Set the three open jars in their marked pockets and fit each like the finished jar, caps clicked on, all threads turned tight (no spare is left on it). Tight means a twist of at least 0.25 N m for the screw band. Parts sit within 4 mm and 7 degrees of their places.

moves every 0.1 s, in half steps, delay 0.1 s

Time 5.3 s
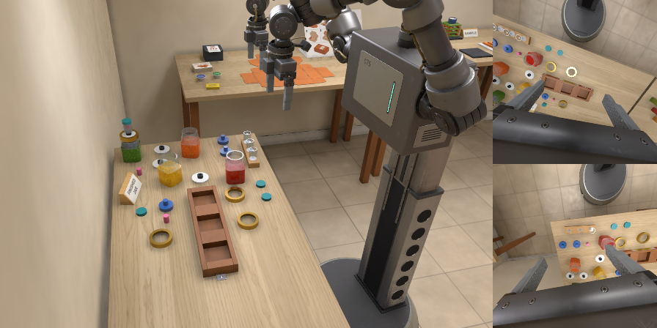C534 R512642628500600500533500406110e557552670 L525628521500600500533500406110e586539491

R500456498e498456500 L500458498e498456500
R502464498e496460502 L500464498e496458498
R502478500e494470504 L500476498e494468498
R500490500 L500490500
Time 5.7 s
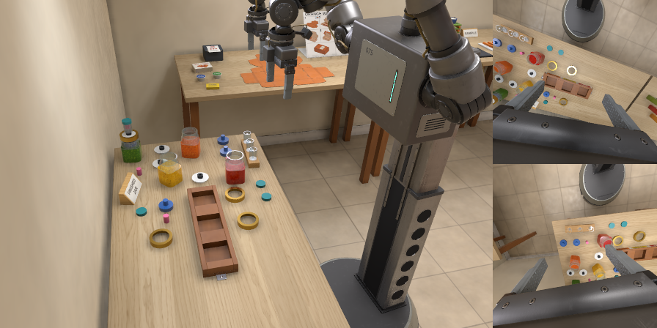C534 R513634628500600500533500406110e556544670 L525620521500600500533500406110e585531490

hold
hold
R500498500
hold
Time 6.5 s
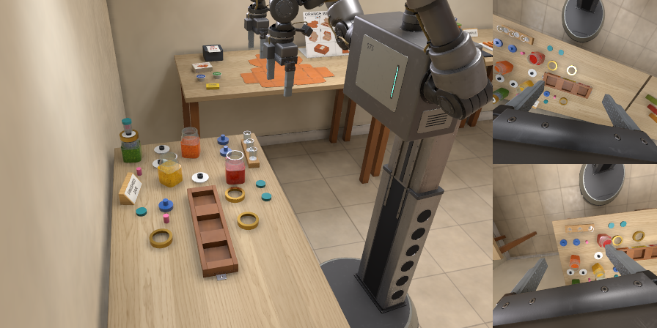C534 R512633627500600500534500406110e552544669 L524619520500600500534500406110e583530489

B548501524
B555501527
R486504490 L486506490 B554501525
B545501523
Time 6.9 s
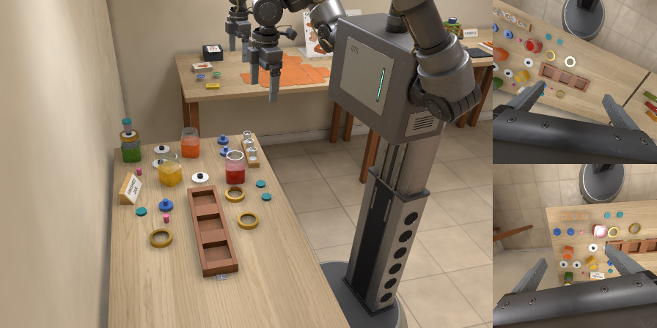C534 R488634611500600500540500408110e525544655 L507620506500600500540500408110e569530478

B530501516
L522490511 B514500507
R522492511
hold
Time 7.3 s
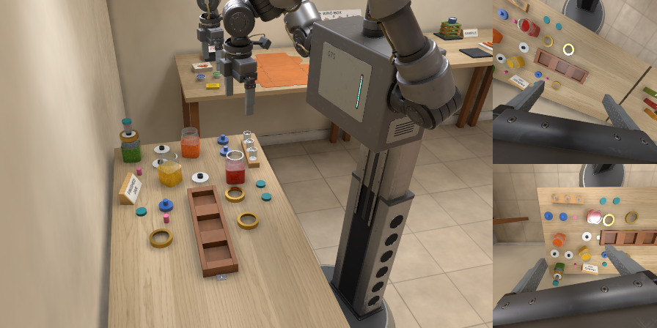C534 R474634600501600501543500410110e514544649 L498620496501600501544500410110e563530473

hold
hold
hold
hold
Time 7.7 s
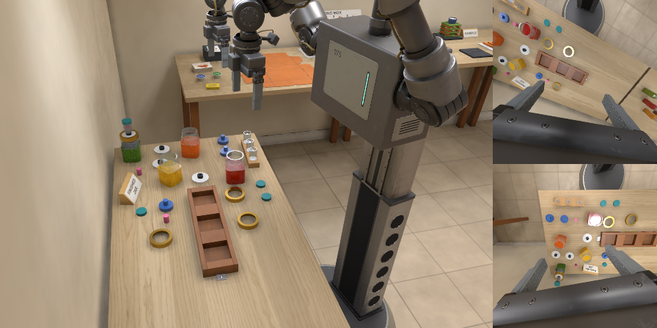C534 R477633603500600500543500410110e515544649 L501619498500600500543500410110e564530474

hold
hold
hold
hold
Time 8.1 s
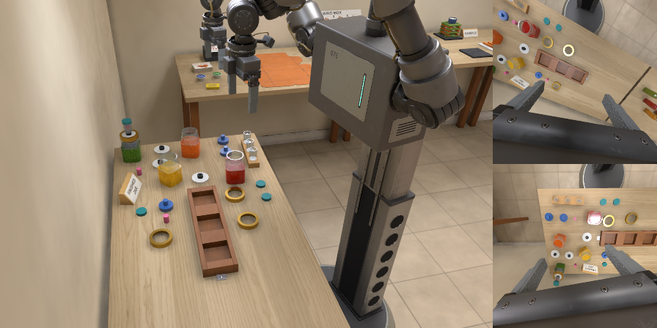C534 R476633602500600500543500410110e515544649 L500619497500600500543500410110e563530474

hold
R494502498
R496500504
R500498512498502502500
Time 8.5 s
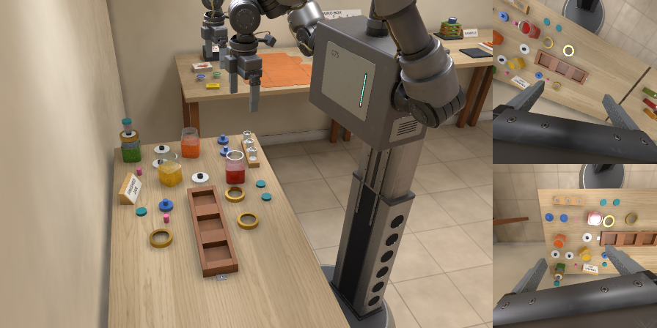C534 R476634602500600500543500410110e515544649 L500620497500600500543500410110e563530474

R499496520496504502500
R497496526494506504500e519508525
R493498530494506504500e523508527
R491500536494506504500e527514533
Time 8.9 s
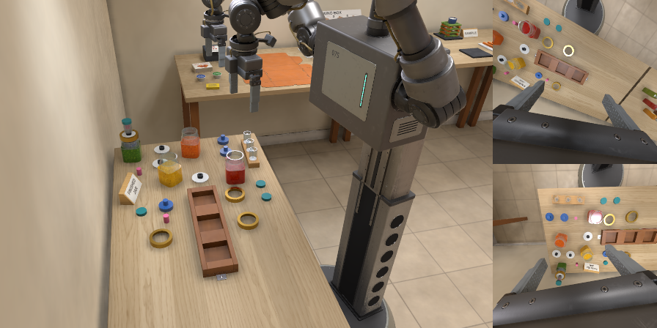C534 R475633606498600497541498409110e518546654 L500619498500600500543500410110e563530473

R491502540492506504500e527522539
R492504544492506504500e531526543
R494508548490508506500e530532547
R496514550488508506500e532538549
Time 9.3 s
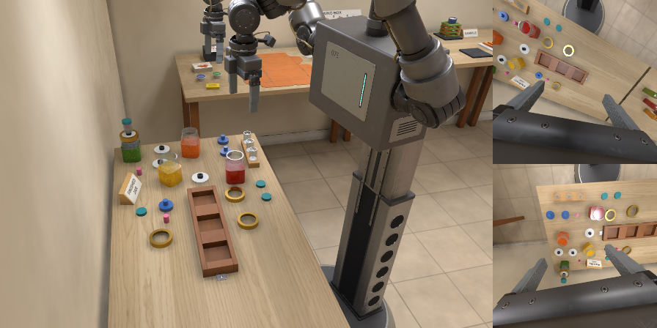C534 R473634614496600492537494407110e524551663 L500620497500600500543500410110e564530473

R496518550486506504500
R496524548486504504500
R496532546486504504500
R499540540486502502500
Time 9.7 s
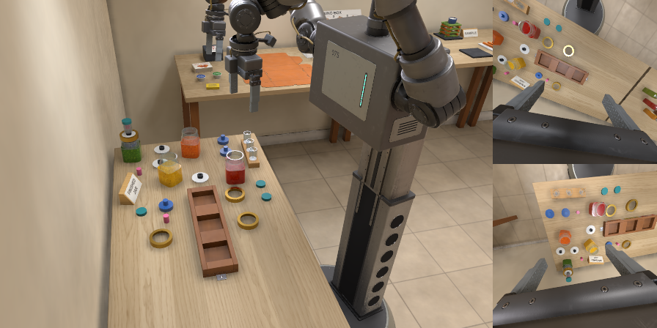C534 R473638624492598482533485407110e530562673 L500620497500600500543500410110e563530473

R501546534484500501500e519568543
R501552526484498501500e515576541
R499558516484494501500e507582536
R498564506484492499500e497584530
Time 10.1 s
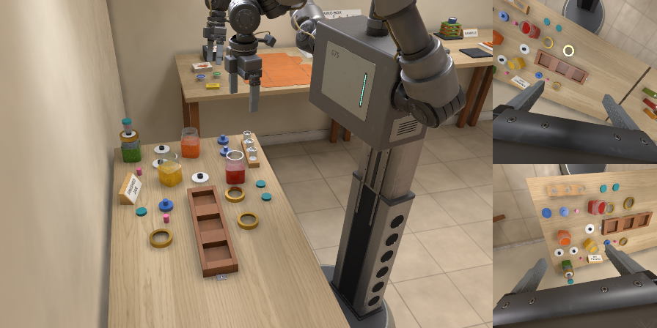C534 R473647630492595471534475409110e533576681 L500620497500600500543500410110e564530473

R496566496484488499500e487582522
R495568484486484500500e479584517
R493566474488480500500e470582509
R491564466490478502500e462578499
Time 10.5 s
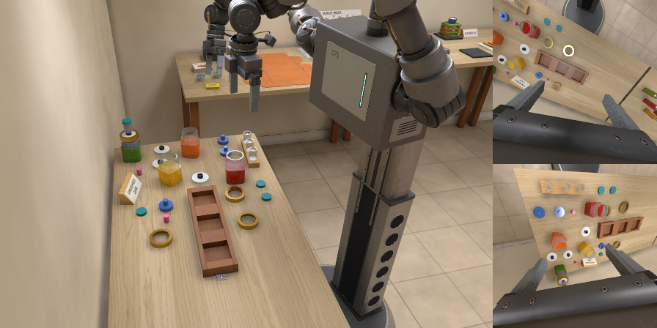C534 R472660629495592460542465416110e529593685 L500619498500600500543500410110e563530473

R489562458492474502500e454572492
R486556451492472504500e450562486
R484550449496470504500e443550480
R482544449498468506500e439540474
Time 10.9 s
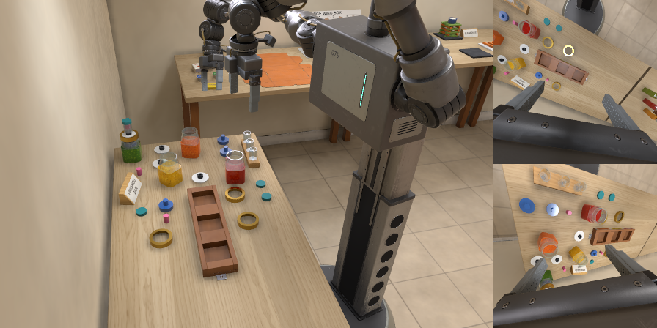C534 R469672621502589454557461427110e520605683 L500620497500600500543500410110e564530474

R482536449502466506500
R480530453504464508500
R477522457508464508500e439514464
R475516465510466510500e441494460 Le498500500
